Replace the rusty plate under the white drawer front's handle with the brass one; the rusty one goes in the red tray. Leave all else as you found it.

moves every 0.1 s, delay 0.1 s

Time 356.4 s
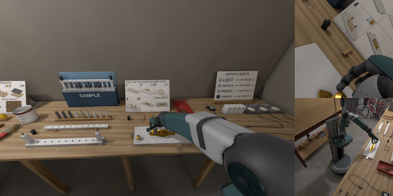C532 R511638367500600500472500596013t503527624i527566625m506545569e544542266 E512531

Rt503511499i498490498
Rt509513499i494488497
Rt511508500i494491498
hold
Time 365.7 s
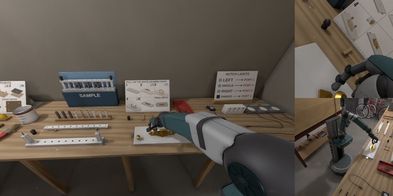C532 R511639366500600500472500596004t500532624i531559624m507543571e544542266 E512531

Rt510508500i494492498
Rt510507500
Rt511507499i495493497
Rt511507498i494493496
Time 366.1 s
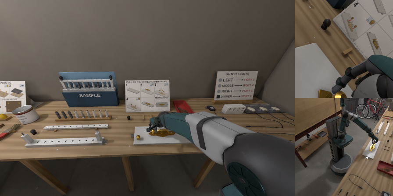C532 R511638366500600500472500596003t502533625i527558625m507543571e544542266 E512531

Rt512508497i494493496
Rt512509497i494492496
Rt512510497i495491497
Rt511511497i495490497
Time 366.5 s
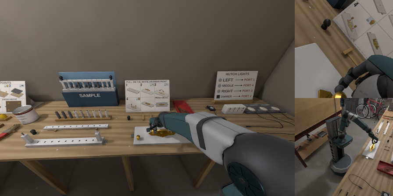C532 R511639366500600500472500596009t508529624i522562625m507543571e544542266 E512531

hold
Rt504499500i496501500
Rt502496500i498504500
Rt501496500i499505500
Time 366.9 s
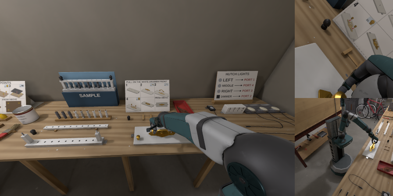C532 R511639366500600500472500596012t514527625i516565625m507543571e544542266 E512531

Rt497497499i504503499
Rt491500500i510500500
Rt486505500i514495500
Rt486507500i513493500
